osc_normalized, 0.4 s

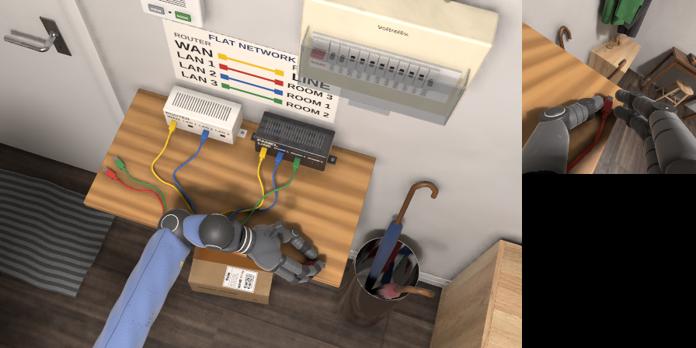R 427 -881 31, -9 -82 -56, -94 -11 31, 18, tips 0 -21 177, 15 19 178, -15 20 178. Base. Camera 34 -766 1432, 40 0 -91, 0 -100 0

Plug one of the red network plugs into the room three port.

[0.001, 0.004, -0.053, 0.000, 0.000, 0.000, 0.76, 0.000, 0.000, 0.000, 0.000, 0.000, 0.000, 0.000, 0.000, 0.000, 0.000, 0.000, 0.000]
